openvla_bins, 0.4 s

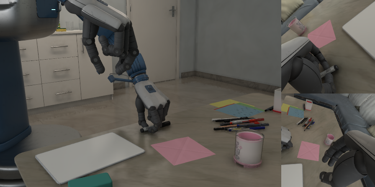R -79 -71 713, 0 90 43, 100 -5 9, 26, tips 21 43 177, 34 90 178, 9 90 178, -14 57 94, -30 55 85. L 33 147 1069, 1 96 26, -59 -21 78, 0, tips 24 -50 154, 26 -81 156, 9 -61 91, -14 -58 81, -31 -59 73. Camera 898, -2 -97 -26

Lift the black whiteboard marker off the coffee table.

132 132 134 136 116 125 50 128 128 128 128 128 128 128 128 128 128 128 128 128 128 128 126 113 123 128 133 126 0 128 128 128 128 128 128 128 126 126 128 127 128 128 128 128
